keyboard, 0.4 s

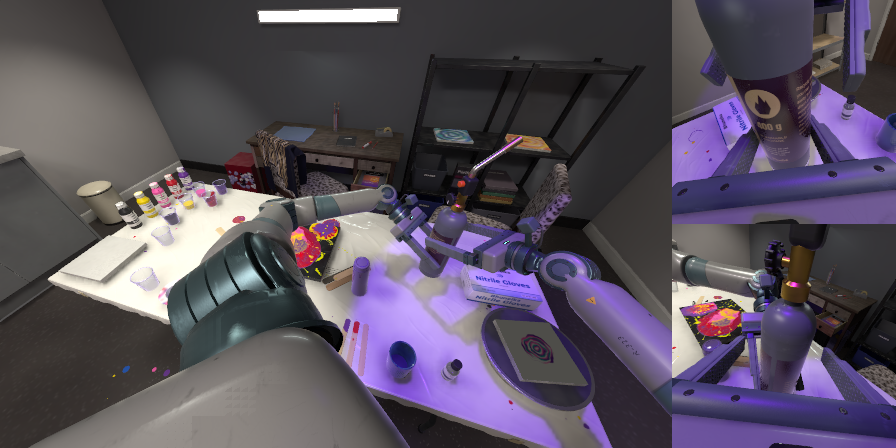R 316 447 466, -45 39 81, 87 0 48, 128. L 324 544 461, 65 47 -59, -67 0 -74, 74. Camera 737, 0 66 75, 100 0 0

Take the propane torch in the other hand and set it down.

R> a5 f3 w9 x45 L> s1 x10
